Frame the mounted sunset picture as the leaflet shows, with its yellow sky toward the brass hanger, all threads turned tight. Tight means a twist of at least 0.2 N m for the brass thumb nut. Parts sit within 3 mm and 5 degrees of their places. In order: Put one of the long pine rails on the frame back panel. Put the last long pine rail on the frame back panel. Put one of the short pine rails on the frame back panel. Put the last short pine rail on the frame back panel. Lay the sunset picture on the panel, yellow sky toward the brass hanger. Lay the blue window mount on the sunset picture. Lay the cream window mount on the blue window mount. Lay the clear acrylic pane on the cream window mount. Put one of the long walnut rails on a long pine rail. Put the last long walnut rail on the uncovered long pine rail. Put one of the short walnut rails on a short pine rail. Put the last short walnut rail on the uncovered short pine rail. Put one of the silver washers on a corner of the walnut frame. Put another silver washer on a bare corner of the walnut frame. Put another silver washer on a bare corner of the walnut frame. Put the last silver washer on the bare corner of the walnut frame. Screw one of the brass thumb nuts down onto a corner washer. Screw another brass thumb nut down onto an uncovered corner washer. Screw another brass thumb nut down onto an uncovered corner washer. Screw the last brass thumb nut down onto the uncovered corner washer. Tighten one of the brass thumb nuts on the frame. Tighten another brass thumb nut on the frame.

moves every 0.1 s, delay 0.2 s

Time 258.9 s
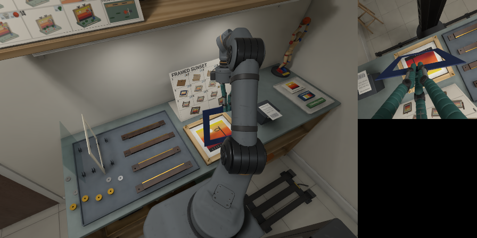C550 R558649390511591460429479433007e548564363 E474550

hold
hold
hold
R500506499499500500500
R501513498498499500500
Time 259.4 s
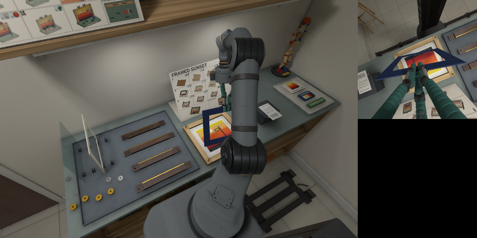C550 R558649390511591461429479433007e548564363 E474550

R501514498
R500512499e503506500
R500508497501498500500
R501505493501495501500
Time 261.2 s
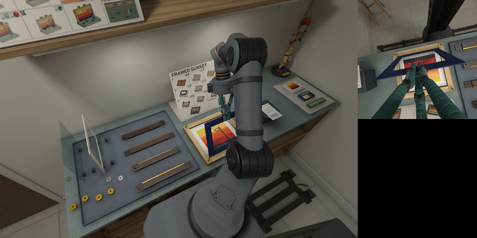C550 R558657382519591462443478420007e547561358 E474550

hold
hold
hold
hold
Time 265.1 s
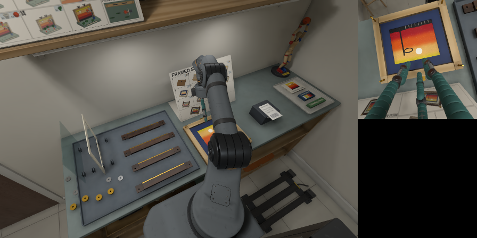C550 R543687409519591462443478420040e532596383 E474550

R471483479502488504500
R462487472501486504500
R456489469501485505500
R455490469501485505500
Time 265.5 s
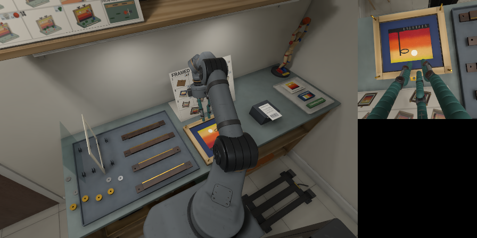C550 R536682405520592466454478414030e530587378 E474550

R457489469501485505500
R456490469500485505500e480481473
R456490469500486505500e480485475
R456490469500485505500e480486475
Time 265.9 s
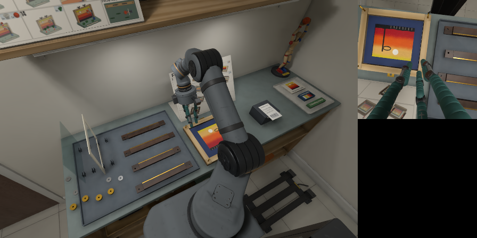C550 R516678391521594474478479405030e520574366 E474550

R456490469501485505500
R456490468501485505500
R455490469501485504500
R455490470500486504500
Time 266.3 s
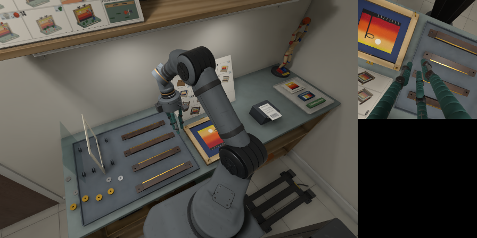C550 R497673378520596480501480402030e511567354 E474550

R456490469500486505500
R456491469501485505500
R457490469501485505500
R456490469501485505500e483499479
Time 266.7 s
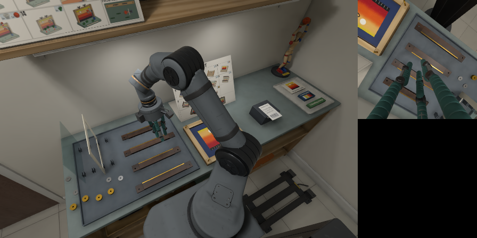C550 R478669364517598486525482405030e502562344 E474550

R455490469501485505500
R456490468501485505500
R455490469501485505500
R456491469501485505500
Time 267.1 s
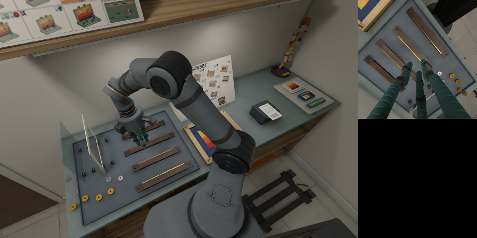C550 R458664351513599492547487413030e493560334 E474550

R456491469501485505500
R456490469501485505500
R456490469501485505500
R458491470501486505500
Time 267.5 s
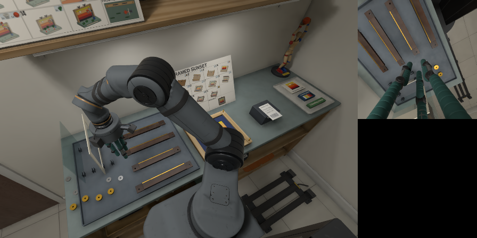C550 R438660337507600497567493426030e484560326 E474550

R465492476501488504500
R475494483501492503500
R487497490501496502500
R496499497
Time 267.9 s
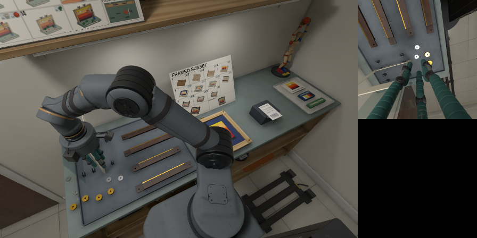C550 R421656325502600500581498441030e474561320 E474550

hold
hold
hold
hold
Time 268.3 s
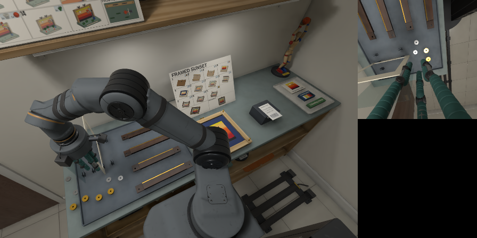C550 R417655322500600501583500444030e472561318 E474550

hold
R497501510
R492503522e494509511
R486502532e488513516
R482501538
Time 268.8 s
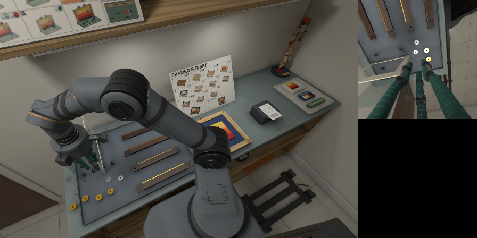C550 R416655324500600501583500444030e471561319 E474550

R479500540
R479501541
R479500541
R480500540
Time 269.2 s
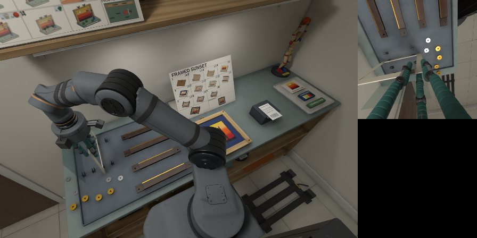C550 R409656340500600500583500444030e464567327 E474550

R483500534
R487501525
R493500513
hold
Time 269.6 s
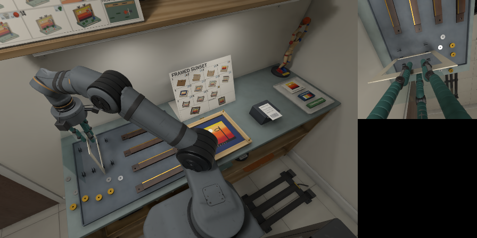C550 R401656356501600500583499444030e455574335 E474550

R500499501
hold
hold
hold
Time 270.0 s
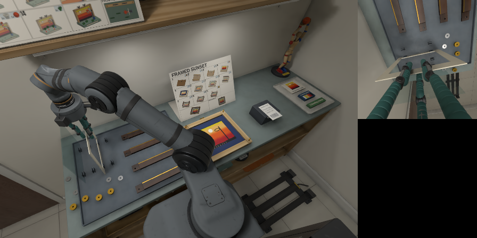C550 R399656360500600500583500444030e453575337 E474550

hold
R497499498500500500470
R494499497
hold
R498500499
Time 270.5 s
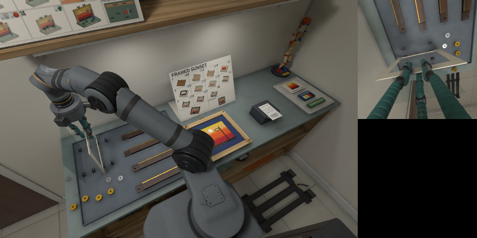C550 R398656360500600500583500444028e453575336 E474550

hold
hold
R502492497
R504485492
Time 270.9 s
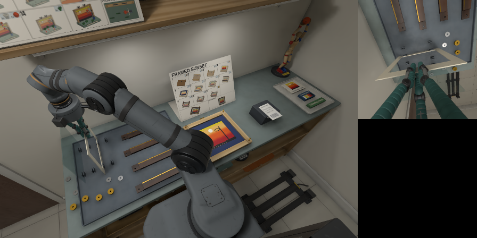C550 R398656359500600500583500444008e451576336 E474550

R511484478
R519487465
R527487458499503500500e532477481
R533487458499506499500e535478481
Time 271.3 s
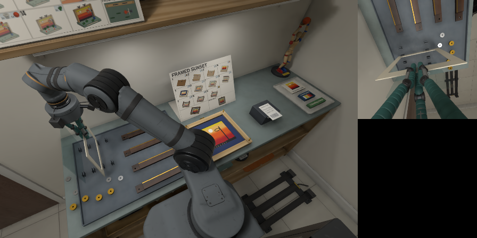C550 R401650352500600501583501444007e455571333 E474550

R539487463499510499500e537478483
R544488471499514499500
R550491487498517499500
R553494502498519499500
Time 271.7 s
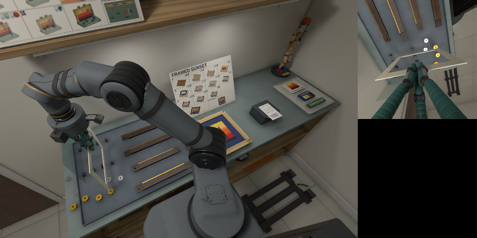C550 R416645335499600502576502435007e471560325 E474550

R553497515498520499500
R552499522499520499500
R551499525499519499500
R550499526500519499500
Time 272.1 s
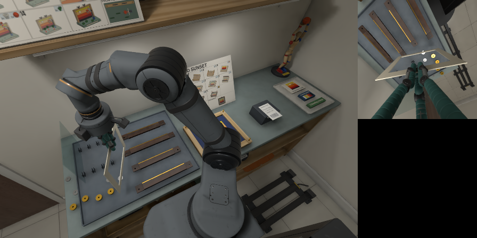C550 R438643337499600500555501416007e491552323 E474550

R550499525500519499500
R551499524500519499500
R551499525500519499500
R550500525500519499500
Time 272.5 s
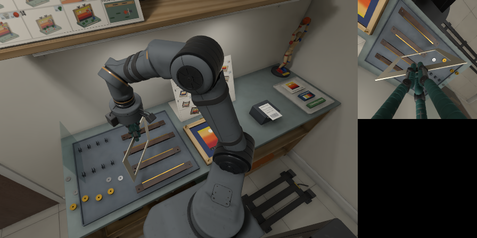C550 R461642348499600500528501404007e509547325 E474550

R550500525500519499500
R550499525500519499500
R550499524500519499500
R550500524500519499500
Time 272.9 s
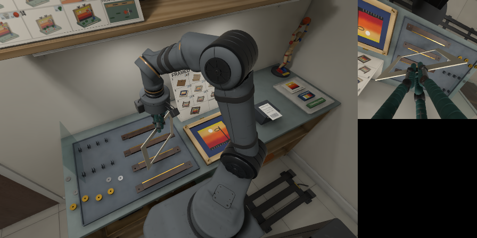C550 R483642358499600500500500400007e524544325 E474550

R550500524499519498500e522504504
R551500524497518497500
R551502524495516497500
R550503524494515496500
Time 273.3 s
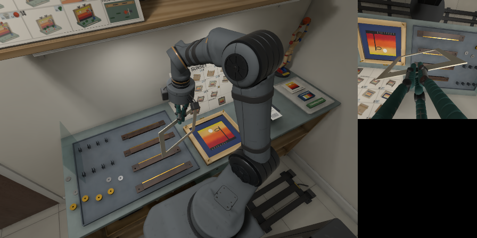C550 R505642369501600498471498404007e535544325 E474550

R550504523492514494500
R551504522490513493500
R551505523488512492500
R550506523487511492500
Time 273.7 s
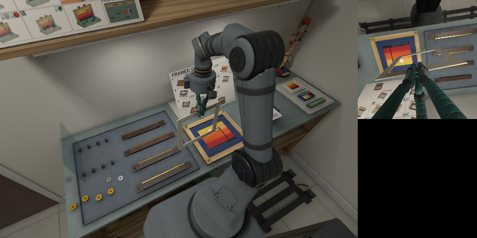C550 R528643378505599486450490414007e541548335 E474550

R550506523487511492500
R547506521488510492500
R534512515491507494500
R518517508495503495500
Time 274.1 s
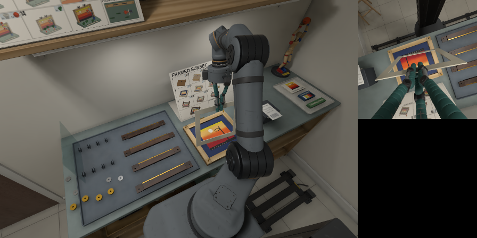C550 R550645388510593465434480428007e545558355 E474550

R506512503
hold
R499500500501500500500
hold
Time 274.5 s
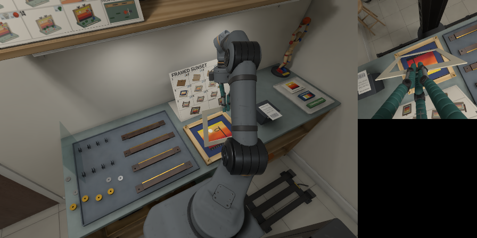C550 R558650391513590458429478433007e547567366 E474550

R500500501
hold
hold
hold
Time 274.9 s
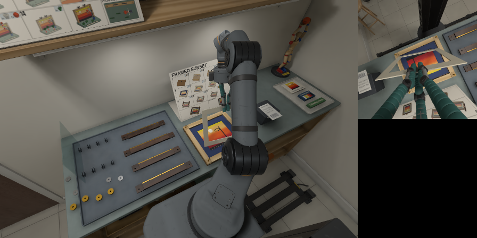C550 R558650391512590458429479433007e547567366 E474550

R502506497500500501500
R504513495501499502500
R504514495
R502512496501499501500e506504495
R499507494500495500500e501500493
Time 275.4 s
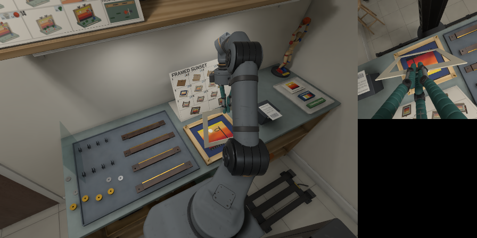C550 R558653390512590459430478432007e549567365 E474550

R499502490500491500500
R498500487500489501500
R500500487500490501500
R501502490500493500500
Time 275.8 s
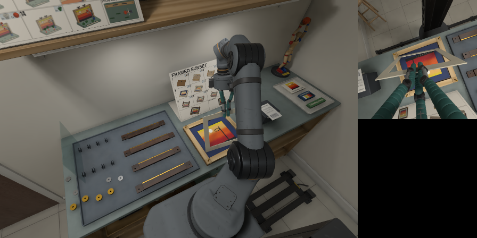C550 R558657387515591460435478427007e549567362 E474550

R502503493500496500500
hold
hold
R502504499
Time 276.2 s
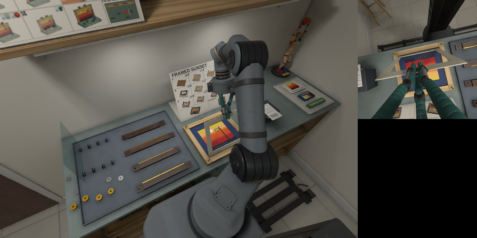C550 R558657383519591463444479420007e548563358 E474550

hold
hold
hold
hold
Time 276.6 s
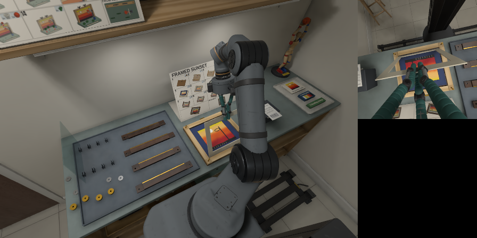C550 R558657383519591463444479420007e548563358 E474550

R502503499499500500533
hold
R502503499
hold
hold
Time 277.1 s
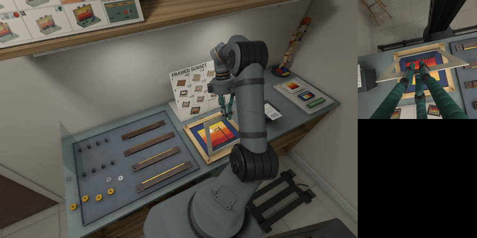C550 R558657382519591462444478420019e548563358 E474550

hold
hold
hold
R496501505
R489504515
